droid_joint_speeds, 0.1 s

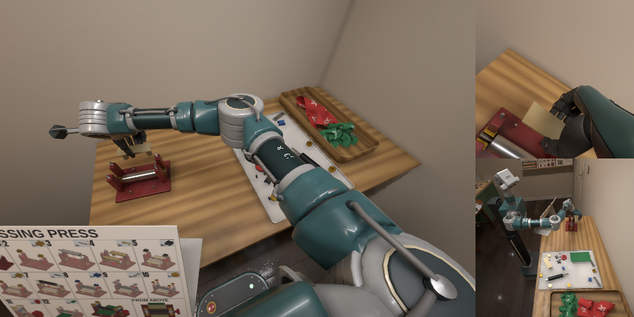R joints 83 2 -88 71 48 -79 79, 633 153 931, -2 4 -100, 100 -9 -2, 35, tips 14 20 124, 21 70 125, 4 70 125, -12 70 122, -27 67 109. Torso joints 672. Base. Head -23 52. Camera 123 -29 1387, 57 -24 -79, -39 -92 0

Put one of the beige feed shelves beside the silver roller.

[-0.15, -0.06, -0.19, -0.15, -0.10, 0.24, 0.09, 0.79, 0.000, 0.000, 0.000, 0.000, 0.000, 0.000, 0.000, 0.000, 0.000, 0.000, 0.000, 0.000, 0.000, 0.000, 0.000, -0.020, 0.000, 0.000, 0.00, 0.00, 0.00]
